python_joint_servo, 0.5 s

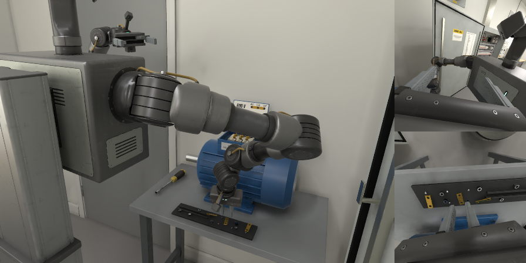R joints 69 49 -116 115 -38 -42 124, 427 -292 63, 31 7 -95, -26 97 -1, 23. L joints 72 29 -24 116 -58 44 -89, 370 61 673, -46 -89 -7, -88 46 -6, 110. Torso joints 778. Base. Camera -394 -632 701, 81 47 -33, 51 -86 2
right.servo_j([1.200, 0.862, -2.017, 2.002, -0.669, -0.725, 2.169])
right.gripper.move(0.023)
left.servo_j([1.260, 0.507, -0.416, 2.018, -1.010, 0.773, -1.547])
left.gripper.move(0.110)
torso.move(0.778)
base.move(0.000, 0.000, 0.000)

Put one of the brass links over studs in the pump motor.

right.servo_j([1.129, 0.827, -2.007, 1.885, -0.566, -0.688, 2.070])
left.servo_j([1.259, 0.508, -0.415, 2.018, -1.010, 0.774, -1.547])
base.move(0.000, 0.000, 0.001)
